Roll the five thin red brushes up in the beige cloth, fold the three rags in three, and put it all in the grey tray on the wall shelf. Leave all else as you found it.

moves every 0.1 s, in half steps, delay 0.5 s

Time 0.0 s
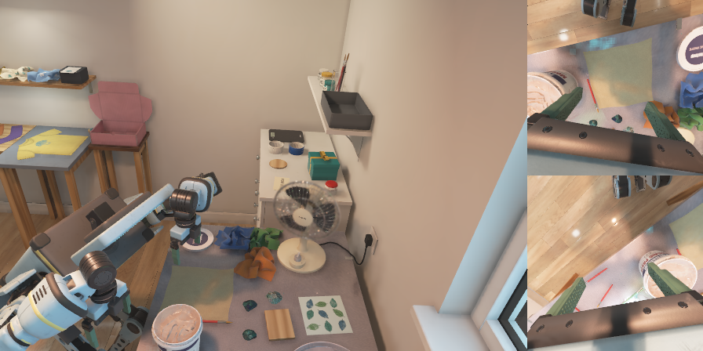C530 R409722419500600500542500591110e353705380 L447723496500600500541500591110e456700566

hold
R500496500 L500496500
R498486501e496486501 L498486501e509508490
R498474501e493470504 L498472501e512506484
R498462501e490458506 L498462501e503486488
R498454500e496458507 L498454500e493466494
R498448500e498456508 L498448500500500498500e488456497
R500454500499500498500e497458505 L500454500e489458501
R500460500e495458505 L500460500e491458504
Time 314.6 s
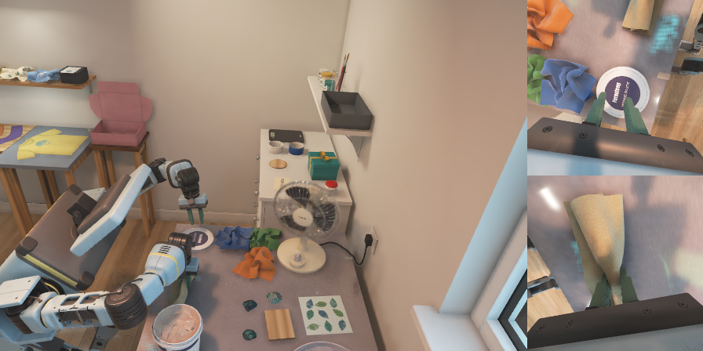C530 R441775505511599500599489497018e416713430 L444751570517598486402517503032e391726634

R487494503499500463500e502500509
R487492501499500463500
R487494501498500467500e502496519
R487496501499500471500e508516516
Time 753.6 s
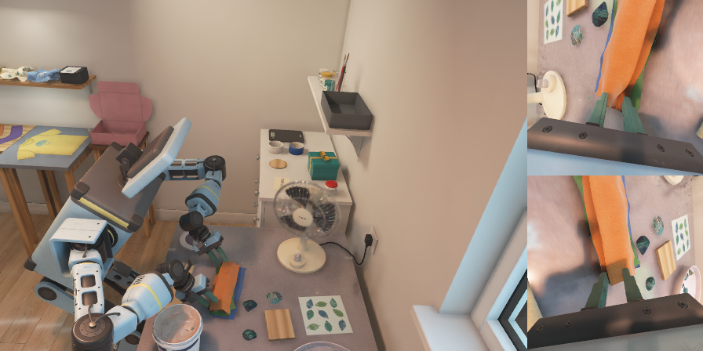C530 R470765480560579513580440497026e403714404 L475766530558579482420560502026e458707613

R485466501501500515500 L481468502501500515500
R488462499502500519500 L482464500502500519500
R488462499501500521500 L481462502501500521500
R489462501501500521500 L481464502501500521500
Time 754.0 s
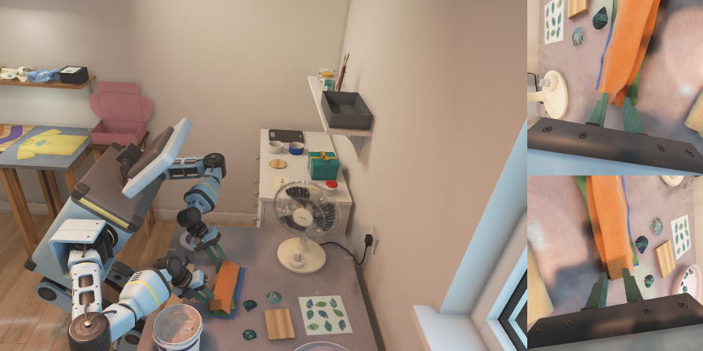C530 R467760480556581514582443497026e402712403 L472761530555582482417556503026e458703613

R493476502 L487478501
R498492500
hold
R500500500
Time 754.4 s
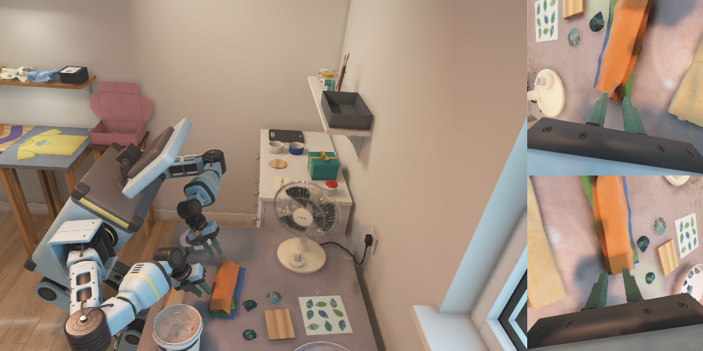C530 R463753480546588514589454497026e403707404 L468753530545588483411546503026e457700615

hold
hold
R482504516498502508540 L500488527500500502500
R463508532494502515540 L497478555501500504500
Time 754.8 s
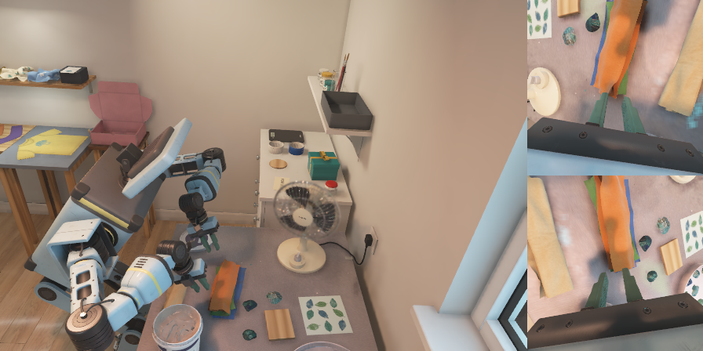C530 R462750480541590514591459497026e404706404 L466750530540590483409541503026e457698615

R456510543494502517540 L497472569
R456510543496502517540e546480530 L496472567500500502500
R457512539495502519531 L495472563499500504500e477484567
R457512539493502519500 L495474561501500504500
R459516539494502517500 L496472559
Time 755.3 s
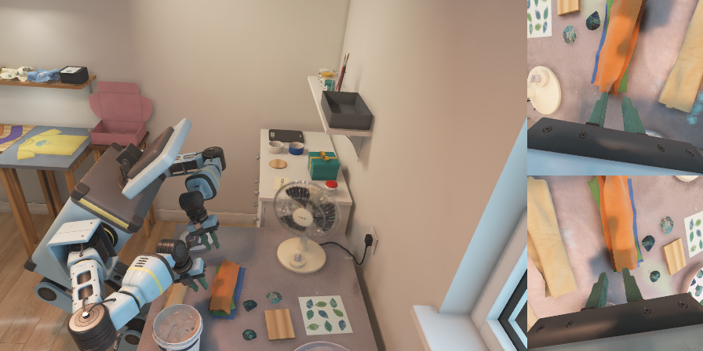C530 R459750483536592512593464497041e408705406 L466748536539591483408540503026e456698621

R462520536496500517500 L494474556501500504500
R465522535496500517500 L493474552
R465522533496500517500 L494474550501500504500
R468524531496500517500 L494474550
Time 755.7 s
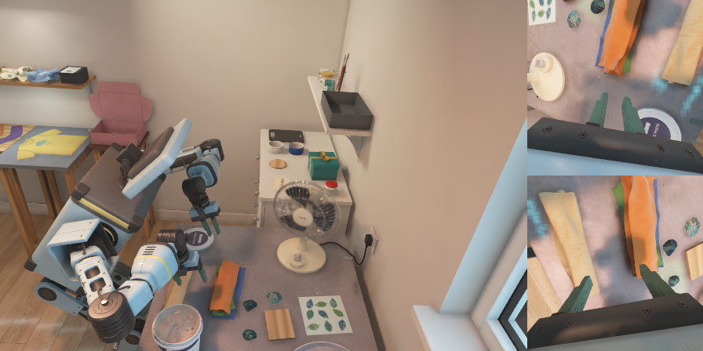C530 R449753492524597508597476497086e418701413 L465742549537591483407538503026e451695635

R470526528494502517500 L495474546501500502500
R476530521495502513500 L496478542
R482534516498500508500 L496480540
R487538511499500506500 L497482538
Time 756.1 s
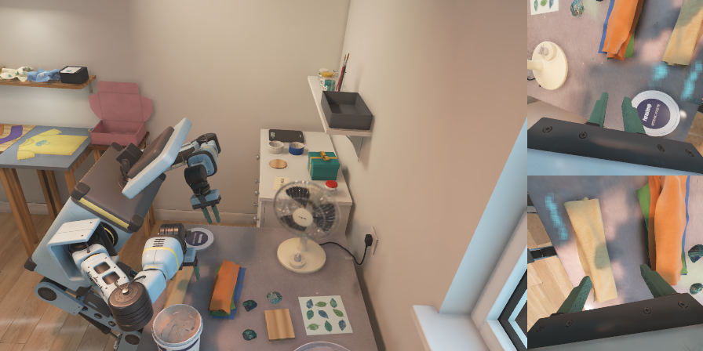C530 R441757500511599504599489497086e428700421 L463737561534592483406535503026e446694647

R490536506e513514514 L496484532e475494533
R495522503500500502500 L497490520
hold
R500502500
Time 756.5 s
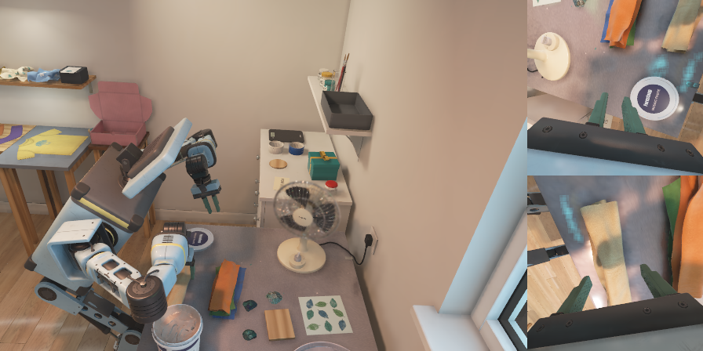C530 R436764505502600501600498496086e434703427 L462732571533593483406534503026e440694655

hold
R500502500
R500508500
R500518500
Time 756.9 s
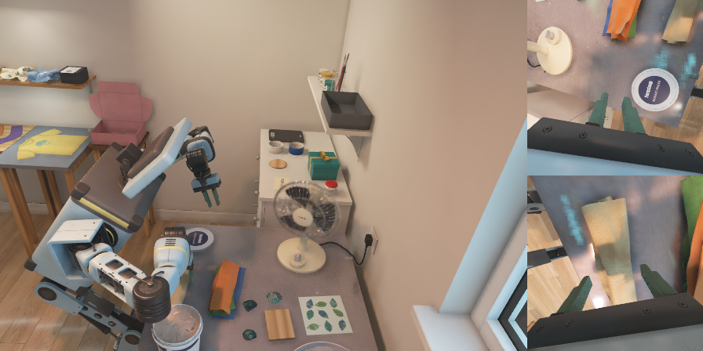C530 R435769505500600500600500496086e436705429 L461729575533593483406534504026e437693659

R500524500
R500522500
R500516500
R500512500
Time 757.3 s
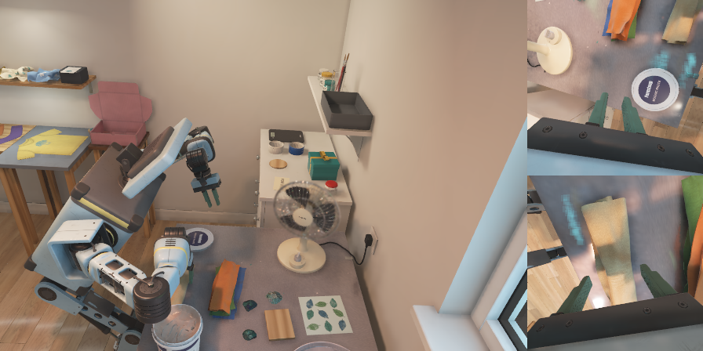C530 R435770505500600500600500496086e436706429 L461729575533593484406534503026e437693659

R500510500
R500510500
hold
R500502500
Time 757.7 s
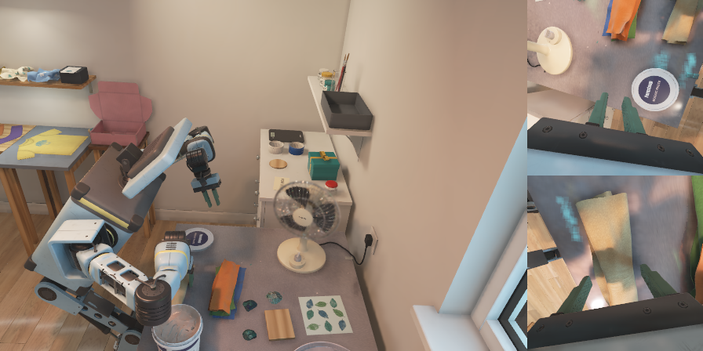C530 R435774505500600500600500496086e436709429 L462729575533593484406534503026e437693659

hold
hold
R500500500500500500497
R502500500500500500497
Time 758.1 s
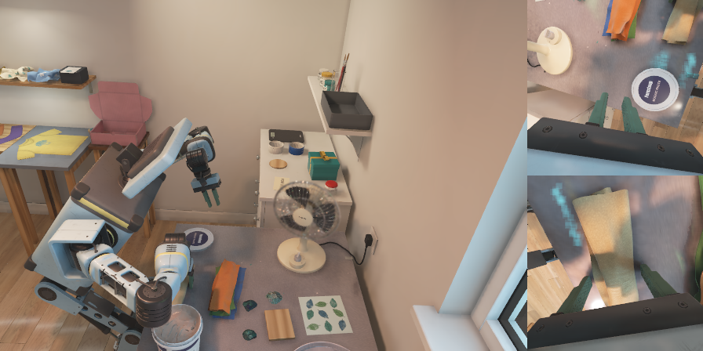C530 R435776505500600500600500496086e437710429 L462729575533593484406534503026e437693659

R502500500500500500497
hold
R500500500500500500497
hold
R500500500500500500497
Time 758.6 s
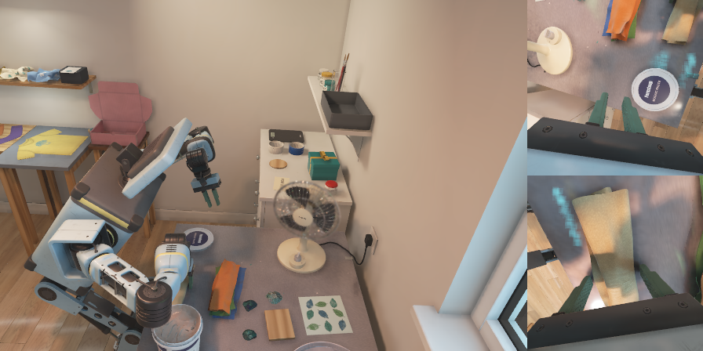C530 R435776505500600500600500496083e437710429 L461729575533593484406534504026e437693659

hold
R500500500500500500497
hold
R500500500500500500497
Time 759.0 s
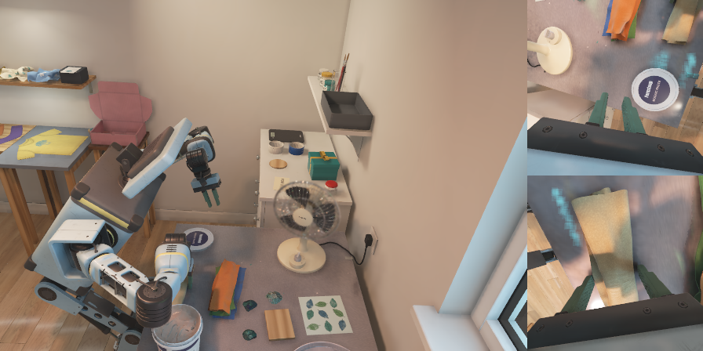C530 R435776505500600500600500496077e437710429 L461729575533593484406534503026e437693659

hold
R500500500500500500497
hold
R500500500500500500497
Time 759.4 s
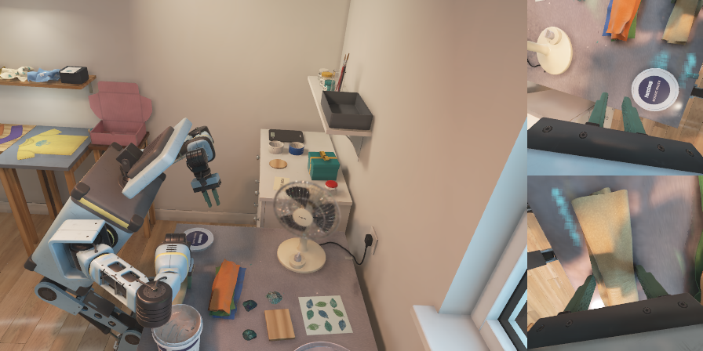C530 R435776505500600500600500496071e437710429 L461729575533593484406534503026e437693659

hold
R500500500500500500497
hold
R500500500500500500497
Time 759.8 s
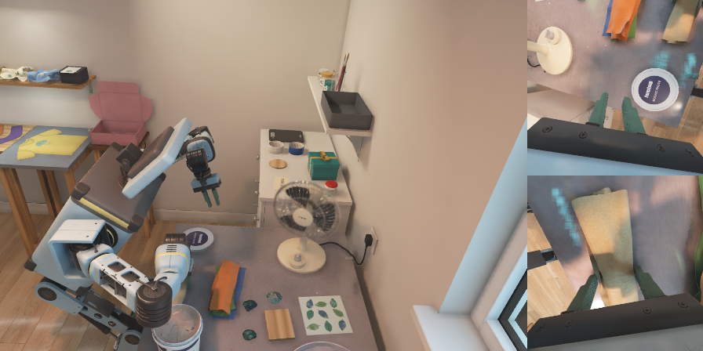C530 R435776505500600500600500496065e437710429 L461729575533593484406534503026e437693659

hold
R500500500500500500497
hold
R500500500500500500497
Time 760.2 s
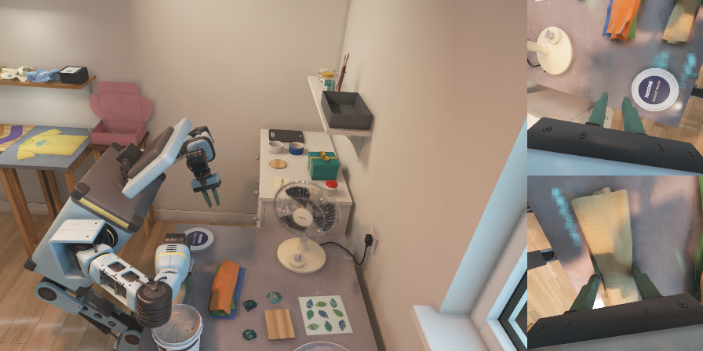C530 R435776505500600500600500496059e437710429 L461729575533593484406534503026e437693659

hold
R500500500500500500497
hold
hold
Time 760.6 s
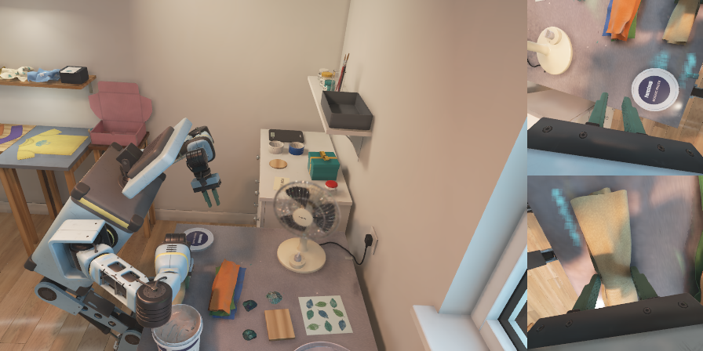C530 R435776505500600500600500496053e437710429 L461729575533593484406534503026e437693659

hold
hold
R502500500
hold
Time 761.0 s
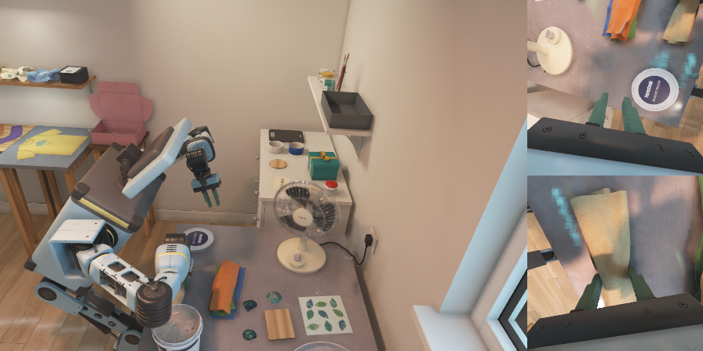C530 R435776505500600500600500496047e437710429 L461729575533593484406534503026e437693659

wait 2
R500500500500500500496
hold
R500500500500500500496
hold
R500500500500500500496
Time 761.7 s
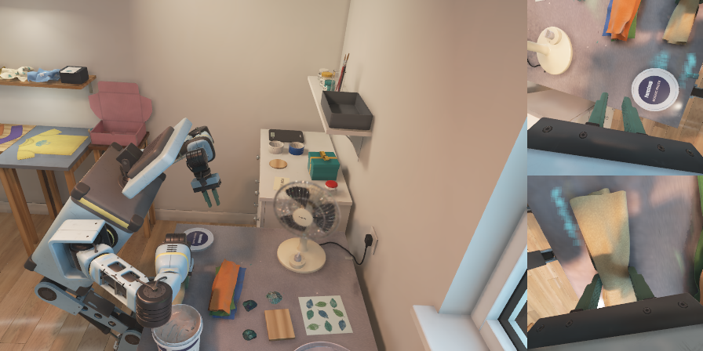C530 R435776506500600500600500496047e437710429 L461729575533593484406534503026e437693659

hold
R500500500500500500496
hold
R500500500500500500496
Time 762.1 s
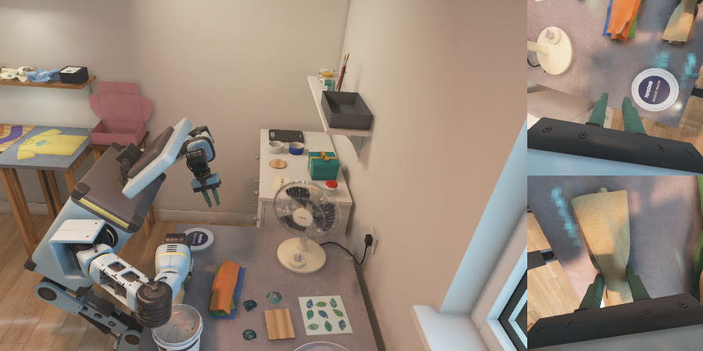C530 R435776506500600500600500496039e437710429 L461729575533593484406534503026e437693659

hold
R498500500500498500496
hold
R500500500500500500496
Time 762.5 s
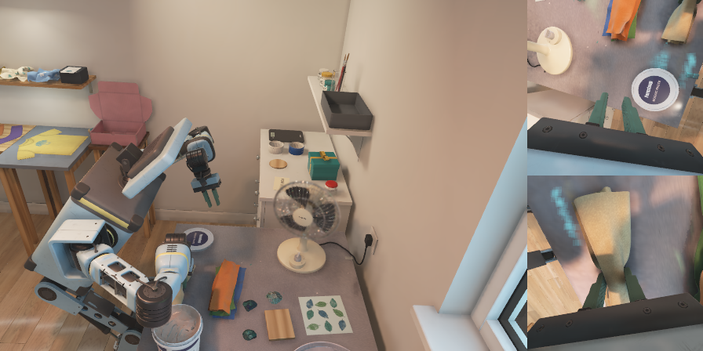C530 R435776506500600500600500496032e437710429 L461729575533593484406534503026e437693659

hold
R502500500500500500496
hold
R500502498500500500496
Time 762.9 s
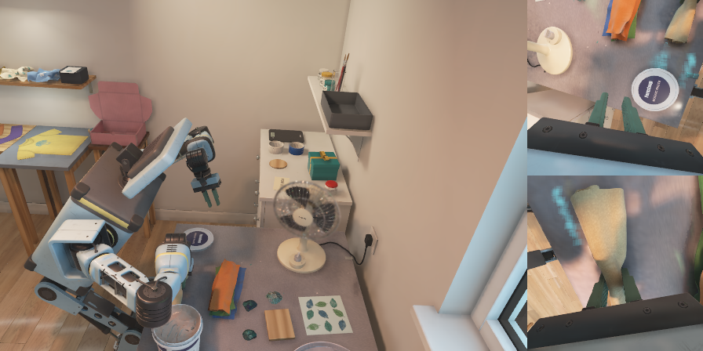C530 R435776505500600500600500497024e437710429 L461729575533593484406534503026e437693659

hold
R500502500
hold
hold
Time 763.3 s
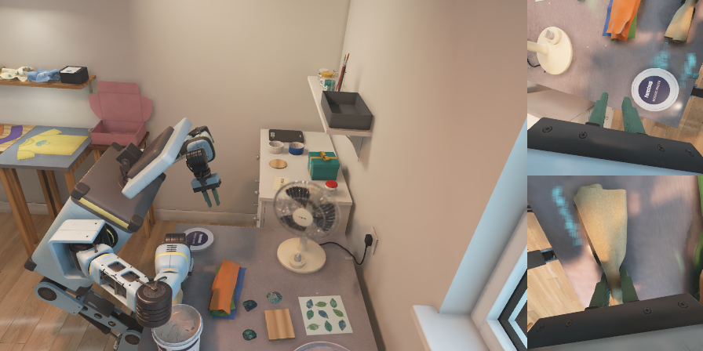C530 R436776506500600500600500497018e437710429 L461729575533593484406534503026e437693659

hold
R500498500
R500494500
R500492500500500500506
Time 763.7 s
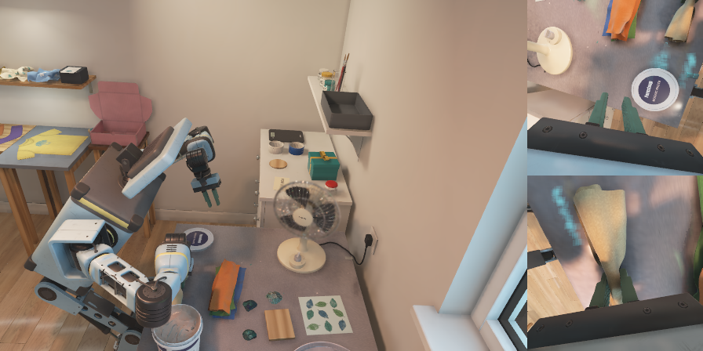C530 R436776506500600500600500497018e437710429 L461729575533593484406534503026e437693659

R500492500500500500506
R502492500500500500506
R501492502
R499484504500500502506
R502472507
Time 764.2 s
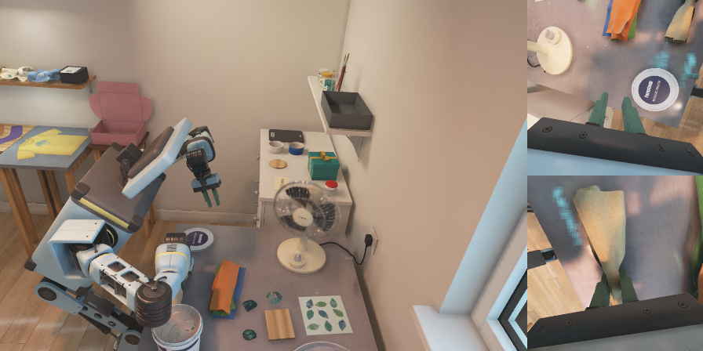C530 R436775506500600500600500497016e437709429 L462729575533593484406534503026e437693659

R506468508e502472507
R509470506500500500506e501474504
R509468506
R506470508
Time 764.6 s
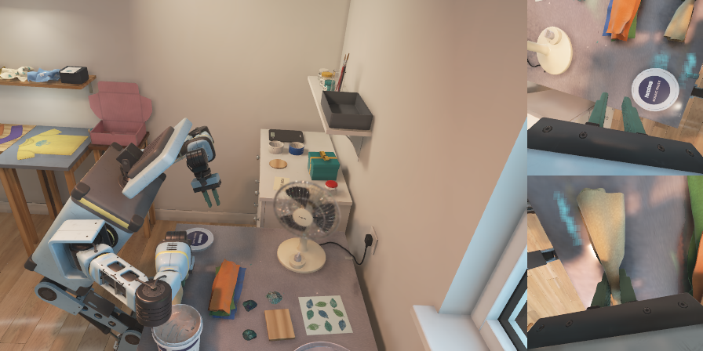C530 R436773506500600500600500497015e437708429 L462729575533593484406534503026e437693659

R505482505
hold
R500500500
hold
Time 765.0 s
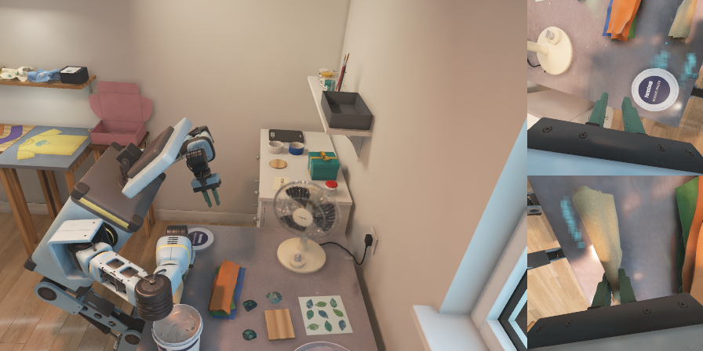C530 R437767507500600500600500496014e437703431 L461729575533593484406534503026e437693659

hold
hold
hold
R507484504
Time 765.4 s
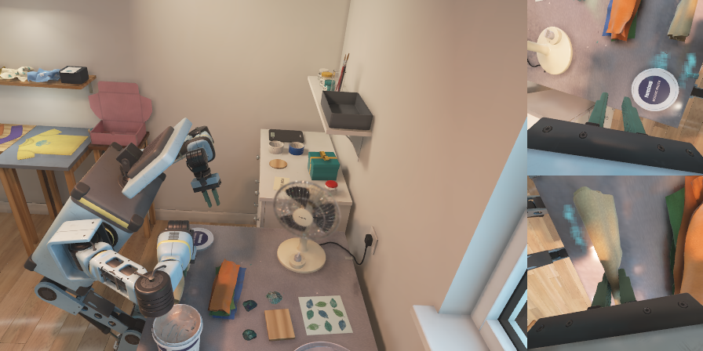C530 R438763508500600500600500496014e437702431 L462729575533593484406534503026e437693659

R515470506500500498500
R521464507
R519466507499500498500
R518466509
R521464507499500496500
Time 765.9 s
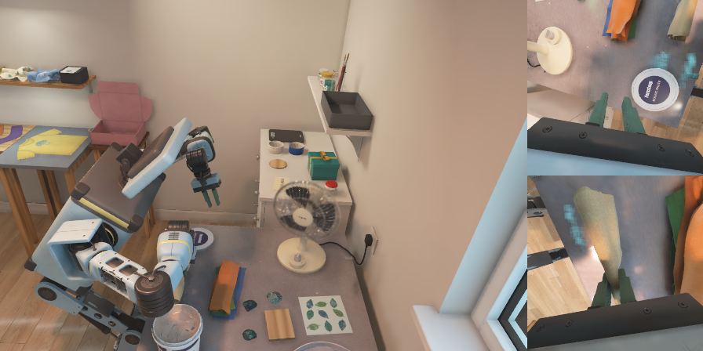C530 R438762508500600500600500496014e437701431 L462729575533593484406534503026e437693659

R521464507
R523462508
R525460506501500496500e498474510
R527458507
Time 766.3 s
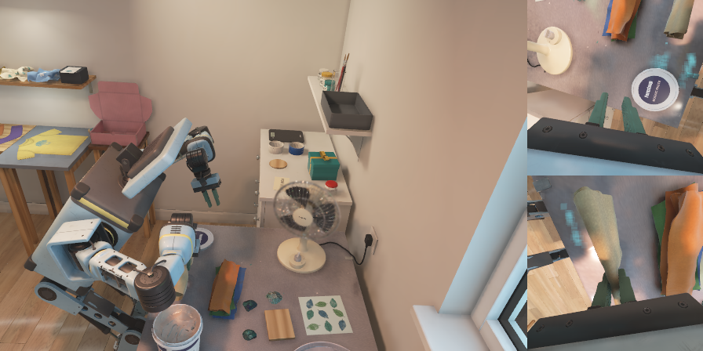C530 R442755510502600500600498496014e438697433 L462729575533593484406534503026e437693659

R529456507499500496500
R532456506499500494500
R532454506499500494500
R530456505499500496500
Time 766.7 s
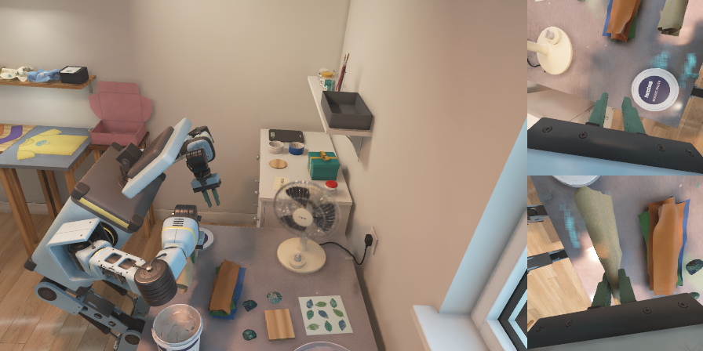C530 R447746512504600500600496497014e438693435 L462729575533593484406534503026e437693659

R519472505
hold
R500500500
hold
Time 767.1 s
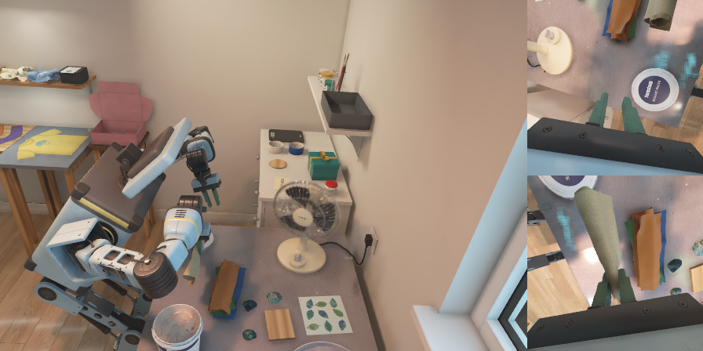C530 R454737513508600500600492497014e438689437 L462729575533593484406534503026e437693659

hold
hold
hold
hold
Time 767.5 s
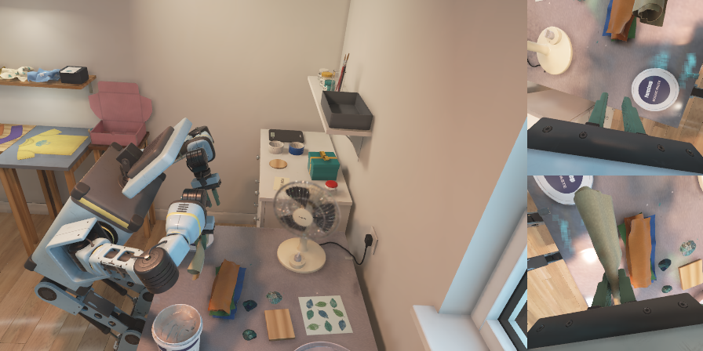C530 R456733514508600499600492497014e438687438 L462729575533593484406534504026e437693659

R500496500 L500496500
R500488500e502502499 L500488500e504506499
R500478500e504502501 L500478500e509504498
R500470500500500498500e504494501 L500470500e505496495
R500462500e503486503 L498462500e505488495
R498452501e501478504 L498454500e503480495
R500454500e501478504 L500454500e501478494
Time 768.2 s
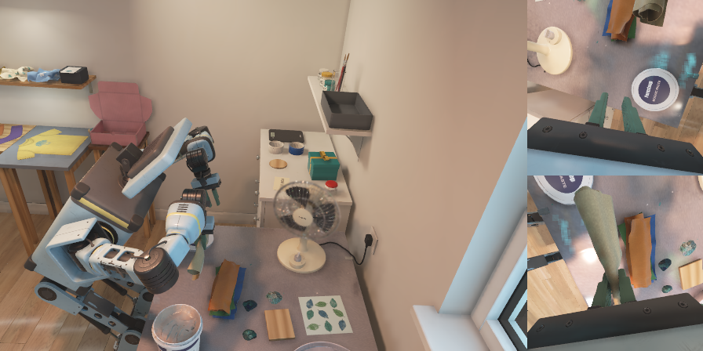C530 R456733513508600499600492497014e438687438 L462729575533593484406534503026e437693659

R500464500e501480504 L500462500e501478496
R502464500e500474502 L500464500e499476498
R500458500e498468501 L500458500e499470498
R500454500e497466503 L500456500498500500500e497466497
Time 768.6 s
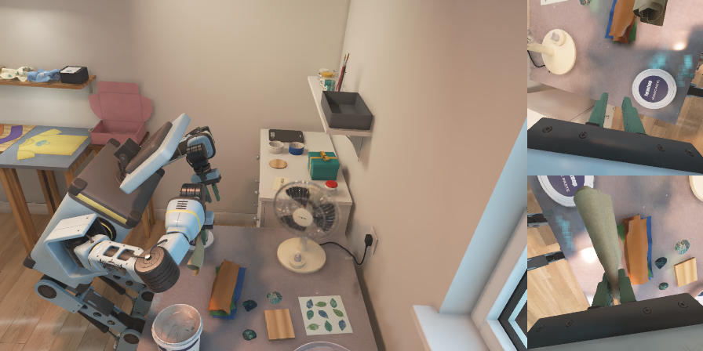C530 R456725513509600500600491497014e439684439 L461721575533593483406534504026e438690658

R500458500e497468503 L500460500e497468497
R500462500e498470501 L500462500e499470498
R500460500e497468503 L500458500500500498500e499466496
R500458500e495462503 L500456500e497462497
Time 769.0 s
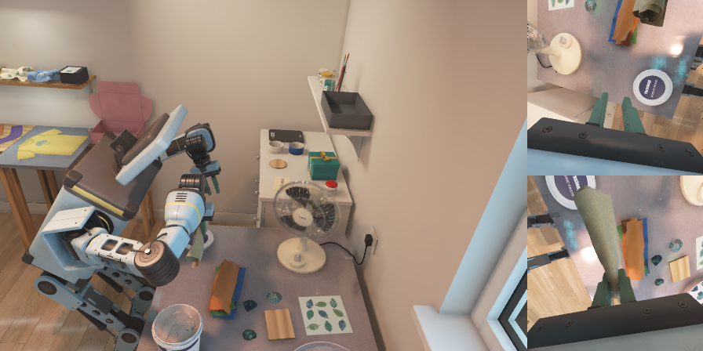C530 R456716514509600500599491497014e438679440 L461712575533593484406534503026e438685657

R498456500500500498500e495462503 L500456500e497464497
R498454500e493460502 L500454500e495462497
R500452500e493458504 L500454500e493458496
R500454500e493456504 L498454500e491456496
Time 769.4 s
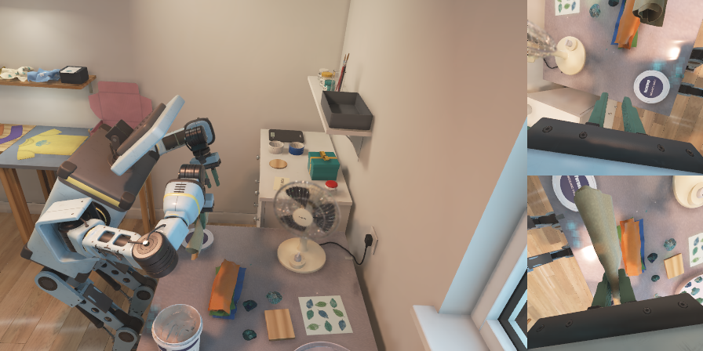C530 R456707514509600500600491497014e438672440 L461703575534593483406535503026e437678656

R500454500e491454504 L498454500e490456498
R500458500e491460504 L500458500e490460498
R498464500e491466504 L500464500e490464498
R500464500499500498500e489464503 L500464500500500498500e488464499
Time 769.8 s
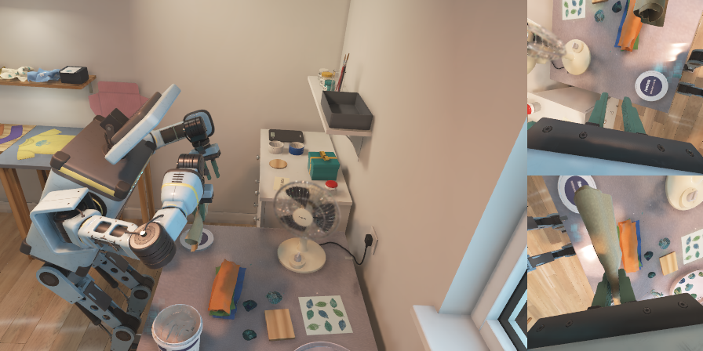C530 R456697513510599500599490497014e436663441 L461693575534592483407535503026e436669655

R500460500e487460503 L498460500e486462499
R500458500e483458504 L498460500e484460498
R498460500e481458503 L500460500e480460497
R500460500e476458504 L500460500e478460497
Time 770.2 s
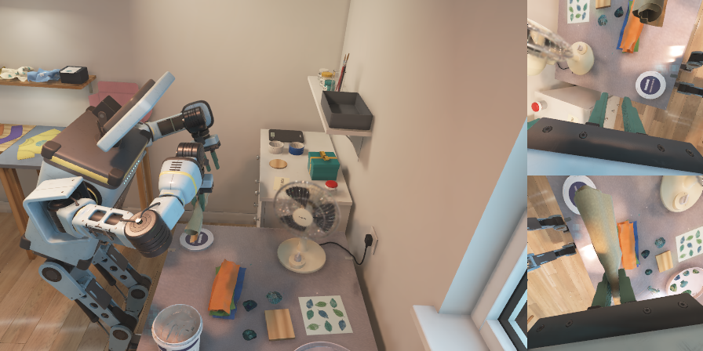C530 R456688514510600500599490497014e434654441 L461683575534592483406535503026e434660655

R500462500e474460506 L500462500e474460498
R500472500e471464507 L500472500500500502500e470464497
R502484500501500502500e474474506 L502484500e472474497
Re484490506 L504496501500500502500e484492496
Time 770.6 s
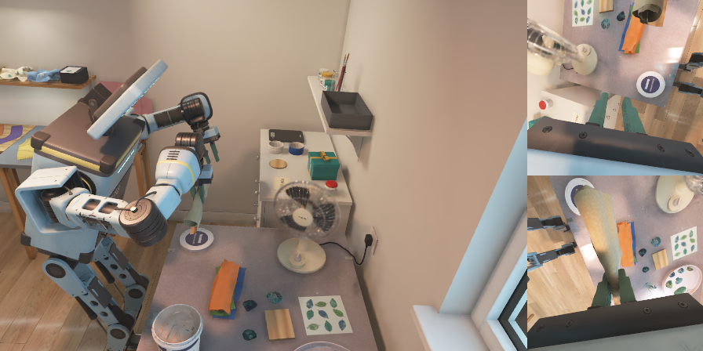C530 R455679514511599499599489497014e431646442 L461675575535592483407536503026e431652654

R504508499499500504500 L504508501e499508496
R502504499500500502500 L502504499500500502500e505506497
hold
L498490500
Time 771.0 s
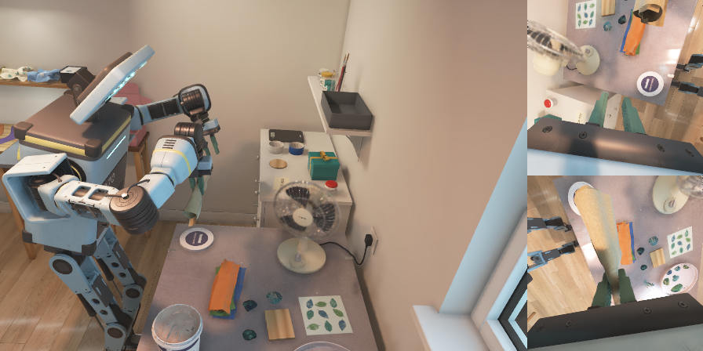C530 R455671514511599499599489497014e425638444 L461667575534592483407535503026e425644654

hold
R500498500
hold
hold
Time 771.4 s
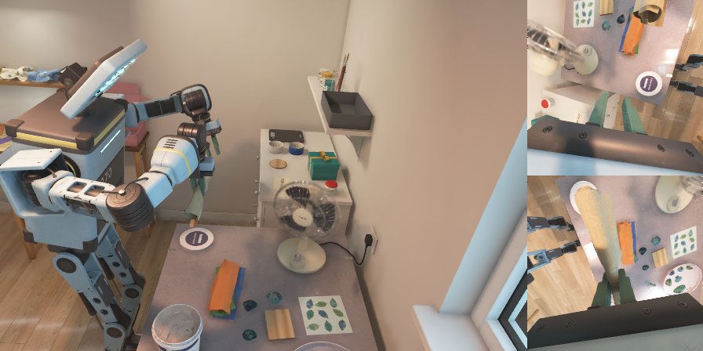C530 R456673514508600500600492497014e425639444 L462669575532593483406533503026e425646653

hold
hold
hold
hold
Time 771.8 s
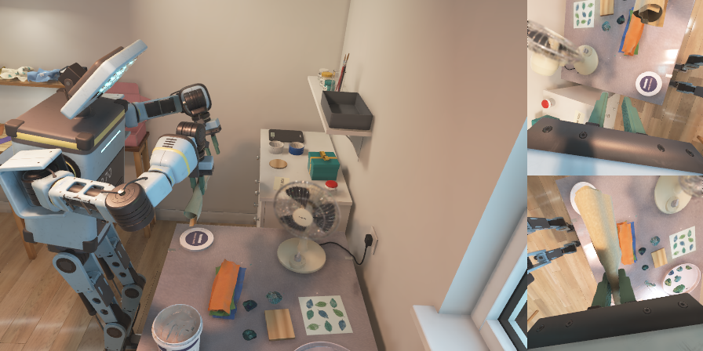C530 R456672513508600500600492497014e425639444 L462668575533593483406534503026e425645653

hold
hold
hold
R500470508500500498500e496466507 L488488524501500502500
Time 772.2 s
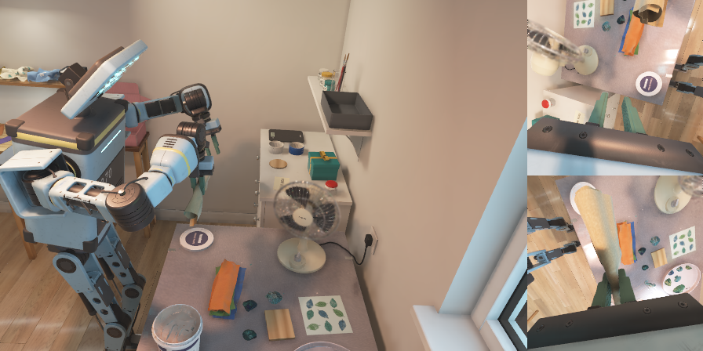C530 R456672513508600500600492497014e425639444 L462668575533593483406534503026e425645653

R501440515499500494500e491432512 L476478546501500504500
R500424518500500492500e485422517 L471472559499500504500
R500430518499500494500e489438520 L471478559501500506500
R502428517499500494500e486436521 L473474557501500506500
R502432515499500496500e486442521 L474478555501500506500
R502430519499500494500e489452526 L473476553501500504500
R499430522499500494500e485450527 L471476552501498504500
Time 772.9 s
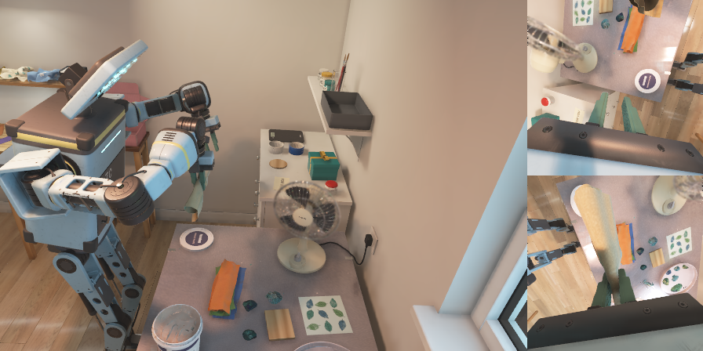C530 R456664515511599499599489497014e423628446 L459665581531594483405532503026e420644659

R497434528499500494500e482444531 L471480551501500504500
R499438531501500494500e486452534 L472484547501500504500
R498444534501500494500 L473488543501500504500
R495442536499500494500e484456541 L473484541499500504500
